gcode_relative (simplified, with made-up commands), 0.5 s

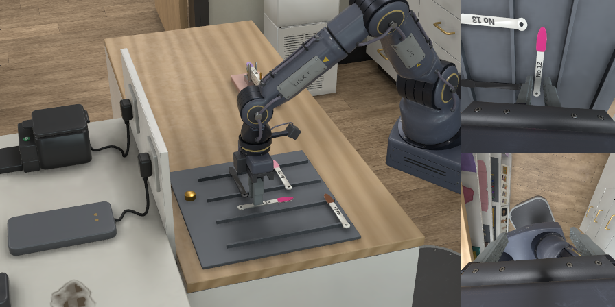R 251 -169 281, 0 0 -100, -31 -95 0, 110. L 226 616 34, 0 0 -100, -84 55 0, 18. Base. Camera -666 1672 1000, 57 -63 -53, -75 -66 -2

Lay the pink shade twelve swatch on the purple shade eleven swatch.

T2 G91 G1 X0.1 Y-0.7 Z-12.1 A0.0 B0.0 C0.0 S8.2
